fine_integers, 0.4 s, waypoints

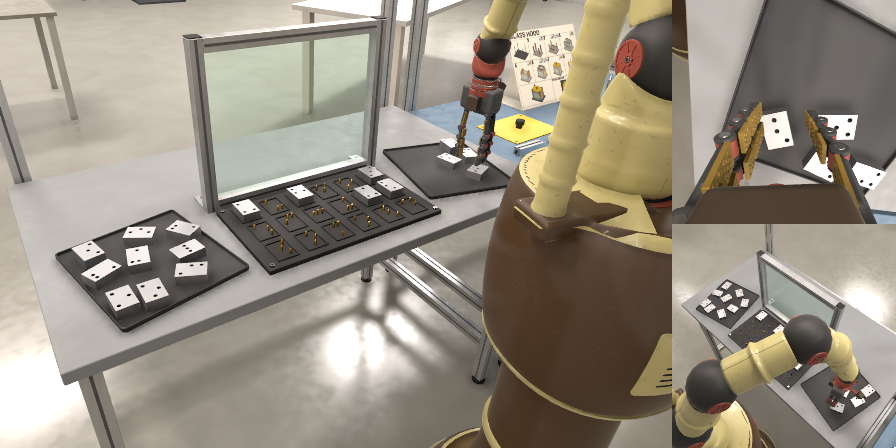R 567 -72 80, 0 1 -100, 88 47 0, 52. Base. Camera -526 680 648, 80 -28 -54, -31 -95 4
56710,-7225,8000,-16139,-26852,-147,5237,0,0,0

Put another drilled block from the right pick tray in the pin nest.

57414,-11154,6434,-13834,-28127,24,5238,19,-5,-1
